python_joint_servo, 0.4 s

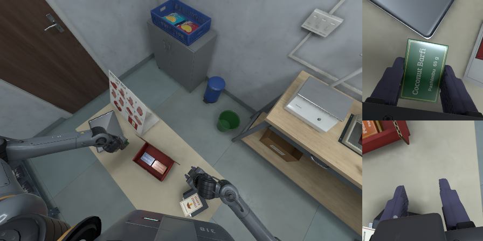R joints -20 29 -40 131 -40 -73 33, 196 -48 162, 19 28 -94, 83 -56 0, 45. L joints 63 70 -115 113 -42 -44 3, 310 421 109, 18 25 -95, 87 -49 4, 49. Torso joints 648. Base. Head 9 69. Camera 215 8 915, 36 5 -93, 15 -99 0
right.servo_j([-0.342, 0.514, -0.691, 2.285, -0.698, -1.274, 0.583])
right.gripper.move(0.045)
left.servo_j([1.100, 1.230, -2.014, 1.968, -0.741, -0.770, 0.060])
left.gripper.move(0.049)
torso.move(0.648)
base.move(0.000, 0.000, 0.000)
head.move(0.150, 1.200)

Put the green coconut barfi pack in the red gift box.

right.servo_j([-0.340, 0.517, -0.694, 2.285, -0.694, -1.272, 0.583])
left.servo_j([1.029, 1.000, -1.985, 2.071, -1.033, -0.943, 0.599])
left.gripper.move(0.047)
base.move(0.000, 0.000, -0.001)
head.move(0.149, 1.200)
